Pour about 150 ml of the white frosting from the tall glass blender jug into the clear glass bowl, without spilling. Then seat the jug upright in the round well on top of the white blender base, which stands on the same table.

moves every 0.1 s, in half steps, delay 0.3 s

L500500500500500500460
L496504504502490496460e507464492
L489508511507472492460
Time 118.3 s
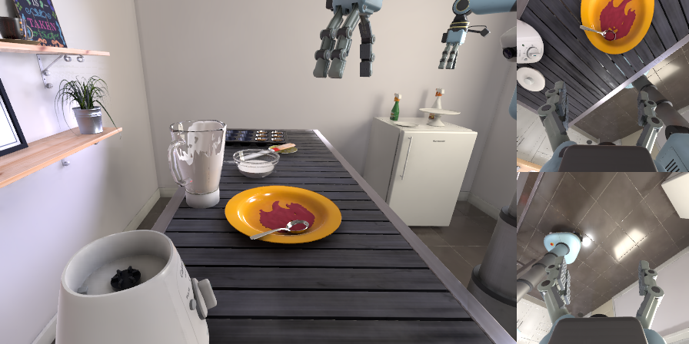C521 R698497557500600500570500572104e752441499 L536501370499600500570501571104e549464294

L485514519509458489460e491556511
L478520526511448485460e484602523
L472526530513442481473e490578523
L468530532514438479500e495554518
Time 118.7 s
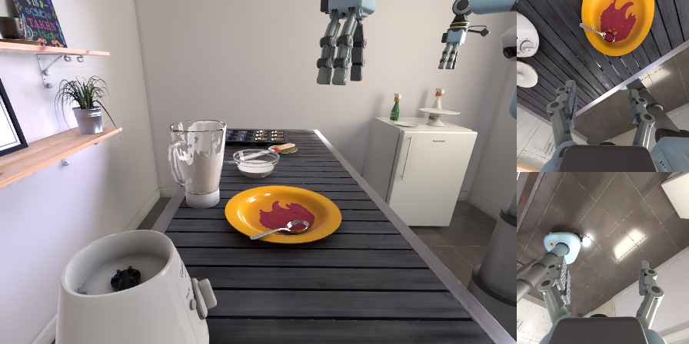C521 R698497557500600500570500572104e752441499 L534502372504600504556494583069e548465294

R502498498 L467532534512436477500e499554514
L465532536512432475500e501548516
L463534535512430473500
L461536535510430471500
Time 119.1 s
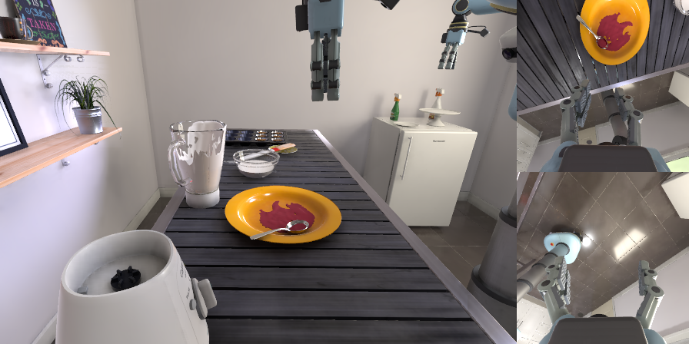C521 R698497557500600500570500572104e752441499 L528509379515597518512480597042e547480299

L460534533510428469500
L460534529511426465500
L460532525511426463500
L460530523511426459500
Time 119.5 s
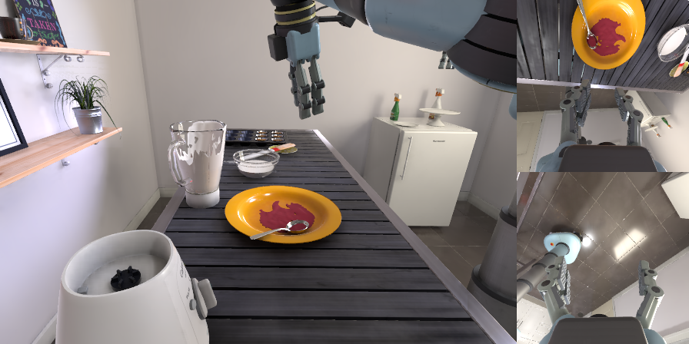C521 R698497557500600500570500572104e753441499 L519517386522591536457476587042e547489302

L460528521511424457500
R500500500 L461528519511424453500
L461526515512426451500
L463526513514428447500
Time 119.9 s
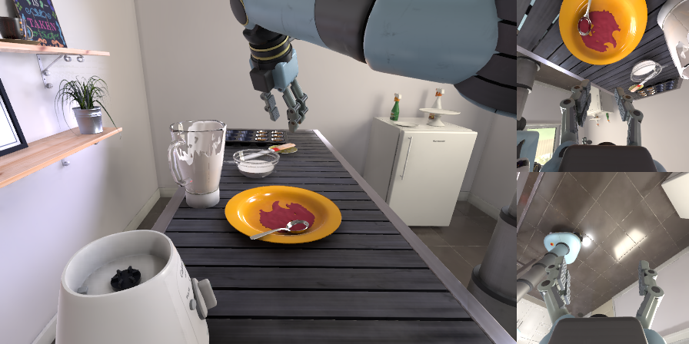C521 R698497557500600500570500572104e753441499 L511524391524580556413492548042e549492301

L463524511516428443500
L465522508518430441500
L468520504519432437500
L468520502521432435500
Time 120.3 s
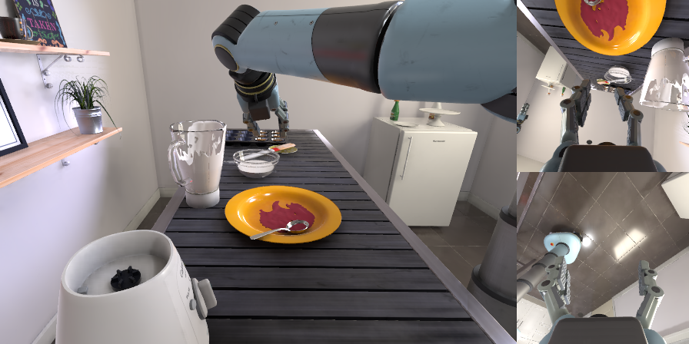C521 R698497557500600500570500572104e753441499 L503530395517564575404529498042e552494298

L470518502523432433500
L472516500525434430500
L472514498527436428500
L474514498529438428500
